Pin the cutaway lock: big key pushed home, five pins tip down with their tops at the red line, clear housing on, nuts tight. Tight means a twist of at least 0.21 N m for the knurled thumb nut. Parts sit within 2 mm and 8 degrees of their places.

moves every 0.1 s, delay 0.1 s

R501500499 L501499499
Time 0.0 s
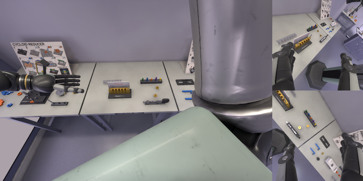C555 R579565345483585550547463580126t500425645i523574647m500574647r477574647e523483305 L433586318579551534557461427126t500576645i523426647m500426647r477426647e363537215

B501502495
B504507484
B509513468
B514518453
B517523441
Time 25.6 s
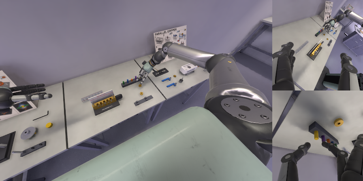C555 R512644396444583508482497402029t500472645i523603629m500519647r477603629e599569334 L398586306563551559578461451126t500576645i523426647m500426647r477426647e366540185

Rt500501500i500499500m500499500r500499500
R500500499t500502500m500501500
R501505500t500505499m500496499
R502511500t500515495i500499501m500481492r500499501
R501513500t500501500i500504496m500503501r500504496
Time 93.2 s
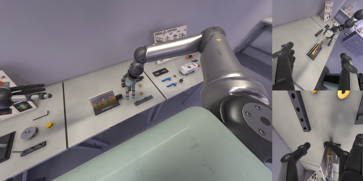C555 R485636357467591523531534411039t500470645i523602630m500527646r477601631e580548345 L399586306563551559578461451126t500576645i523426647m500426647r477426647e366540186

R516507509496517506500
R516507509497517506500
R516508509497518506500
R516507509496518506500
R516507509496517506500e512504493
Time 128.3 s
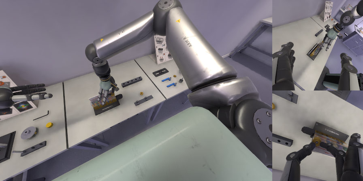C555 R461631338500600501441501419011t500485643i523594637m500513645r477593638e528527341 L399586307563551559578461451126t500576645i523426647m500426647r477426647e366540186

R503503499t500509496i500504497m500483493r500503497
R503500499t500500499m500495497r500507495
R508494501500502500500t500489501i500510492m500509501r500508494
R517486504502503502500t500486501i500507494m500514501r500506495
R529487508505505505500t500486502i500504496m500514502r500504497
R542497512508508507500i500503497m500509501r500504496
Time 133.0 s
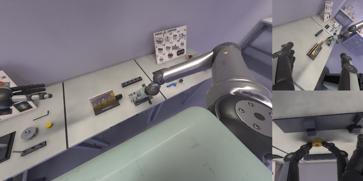C555 R515660356478586545411501454024t500477645i523602629m500519646r477602629e597558337 L398586307563551559578461451126t500576645i523426647m500426647r477426647e366540186

R498493497i500494505r500494505
R493480495i500494505r500494505
R485467493i500494505m500482493r500494505
R478460490t500511497i500493505m500484494r500493505e473478514
R474459488500500500500t500512496i500493505m500482493e463474517 Le500498502
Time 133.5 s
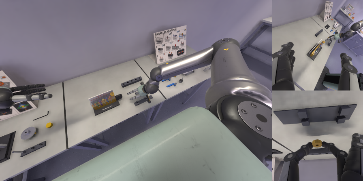C555 R510651353477586545411501454022t500478644i523594637m500518646r477594637e594555339 L398586306563551559578461451126t500576645i523426647m500426647r477426647e366540186

R470459487i500494504e455474517
R469463486t500511497i500495503m500484494r500496503e453474513
R463465485500500500500t500512496m500482493r500495503e443464511
R460473482t500510497m500485495e435460506
R457481481t500506498i500497501m500491497r500499500e433461500
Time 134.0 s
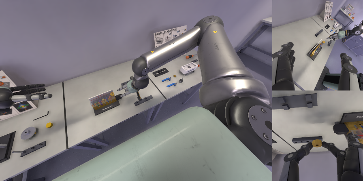C555 R492630346476586545412500453022t500478645i523585642m500518646r477586642e571539346 L398586306563551558578461451126t500576645i523426647m500426647r477426647e366540186

R455488480t500505499m500492498r500499500e433470494
R454495480499500500500r500499500e435476488
R453499479i500497501r500497501e438485485
R454500480t500506498i500497501m500490497r500497502e445496485
R455501480t500505498i500497501m500492497r500496502e448497481
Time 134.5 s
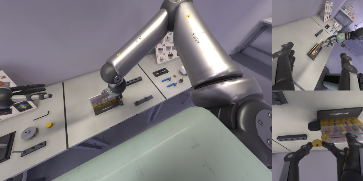C555 R467626336477586545411501454023t500478645i523581643m500519647r477583643e535524342 L399586306563551559578461451126t500576645i523426647m500426647r477426647e366540186

R454501480e449493476
R454501480t500506498m500491497r500499500e454499476
R454500480t500505498m500492497r500499500e459507478
R457501481e464509479
R463500484500500501500i500501500
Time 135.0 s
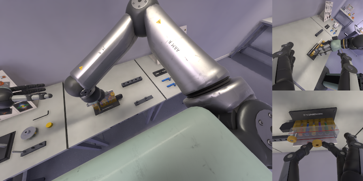C555 R441627325477586545411501454023t500478645i523579644m500518646r477580644e509523330 L399586307563551559578461451126t500576645i523426647m500426647r477426647e367540186

R474500488t500506499m500491497
R485500493t500505499i500500501
R493499496i500499500
R498499498m500492497r500501500
R500499499
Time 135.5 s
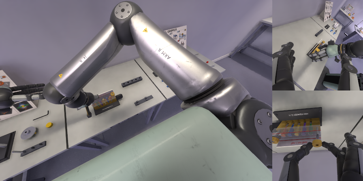C555 R430627321477586545411500454023t500478645i523579645m500518646r477579644e498526323 L399586307563551559578461451126t500576645i523426647m500426647r477426647e367540186

R500499499
hold
hold
hold
hold
R502502500
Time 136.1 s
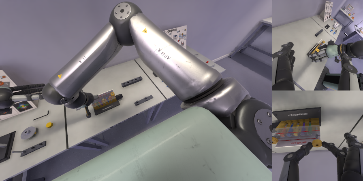C555 R430628321477586545411500454023t500478645i523579644m500518646r477580644e498526323 L399586307563551559578461451126t500576645i523426647m500426647r477426647e367540186

R501505500
R501506500
R501506500
R502506500
R502505499
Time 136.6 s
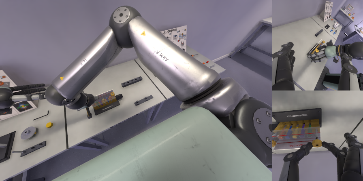C555 R430631321477586545411500454023t500478645i523579644m500518646r477580644e497528323 L399586307563551559578461451126t500576645i523426647m500426647r477426647e367540186

R502503499
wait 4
Rt500503499m500496499
Rt500499500m500499500
Rm500501500
Rt500499500
Rt500499500m500501500
Rt500498500i500502499m500501500r500501499
Rm500502500
hold
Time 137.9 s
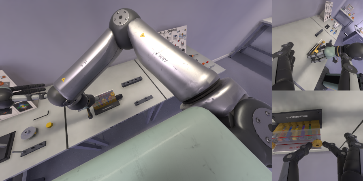C555 R430632321477586545411500454028t500475645i523580644m500521647r477580644e497529323 L399586307563551559578461451126t500576645i523426647m500426647r477426647e367540186

R504499501497500499500i500507497r500507496
R510499505492500496500i500514492m500501500r500512493
R510499512489500494500i500515491m500501500r500513492
R505499519488500493500i500511493r500510493
R492499515487501493500i500506496m500494499r500507495e501504502
R476499499487500493500m500491498r500505497
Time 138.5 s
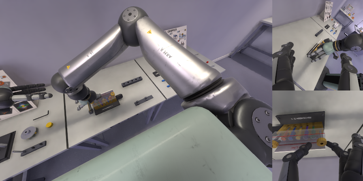C555 R432632325483593532411500454038t500475645i523595635m500530648r477593636e503530328 L399586307563551559578461451126t500576645i523426647m500426647r477426647e367540186

R477498486488500494500i500502498m500496499r500504498
R495498483488500494500i500502498m500499500r500503498
R509499482488500494500i500503498m500501500
R511499475487500494500t500504499r500501499
R515499481489500496500t500507499m500501500r500502498
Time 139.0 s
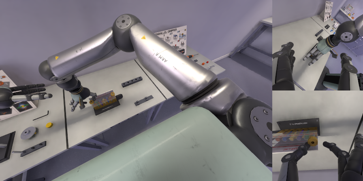C555 R427632320496599510411501454036t500469646i523599632m500523646r477599632e499533325 L399586306563551559578460451126t500576645i523426647m500426647r477426647e367540185

R525499499t500510498
R524500515t500506499r500502498
R505500520t500501500i500501499
R493500521
R493500525m500494499e491499493
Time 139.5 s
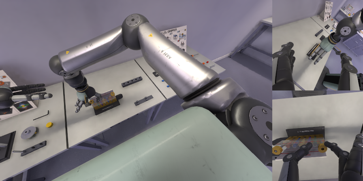C555 R434632320499600499411499454035t500476644i523600631m500529647r477598633e503534330 L399586307563551559578461451126t500576645i523426647m500426647r477426647e366540186

R489501517i500501499m500490498
R477500498m500490498
R479499483m500497500
R496498480m500500501
R509499480m500502501
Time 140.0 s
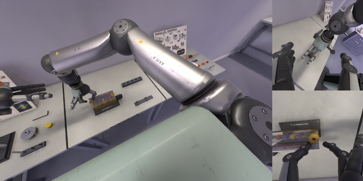C555 R425632323500600500411500454030t500474645i523602630m500522646r477598633e495535323 L399586306563551558578461451126t500576645i523426647m500426647r477426647e366540185

R511499474
R515499479t500507499
R526499496t500509498
R523499514t500505499
R505500521t500501500i500501499r500504496
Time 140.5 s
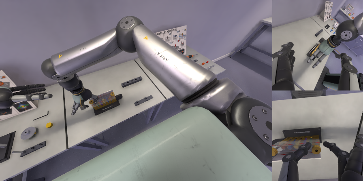C555 R433632317500600500411500454032t500474645i523602630m500523647r477598633e502534329 L399586306563551559578461451126t500576645i523426647m500426647r477426647e367540186

R493500522
R493500525m500494499r500503498e491499493
R489501516m500490498
R477500497m500490498r500504496
R479498483m500497499r500503497
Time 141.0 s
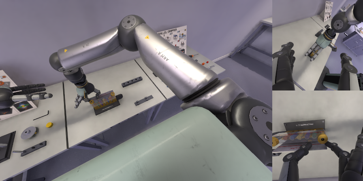C555 R430632327500600500411500454033t500475645i523603629m500525647r477599632e501534327 L399586307563551559578460451126t500576645i523426647m500426647r477426647e367540186

R496498481
R509499480m500501500
R511499473t500503499
R515499479t500507498m500501500
R526499497t500509498
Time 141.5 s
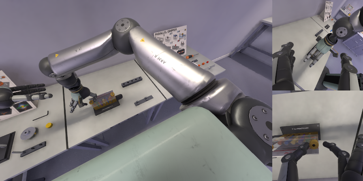C555 R428632317500600500411500454037t500468646i523603629m500522646r477602630e497535324 L399586306563551558578461451126t500576645i523426647m500426647r477426647e366540185

R524500514
R505500520t500501500
R493500521
R493500526
R489501517m500491499e486500489
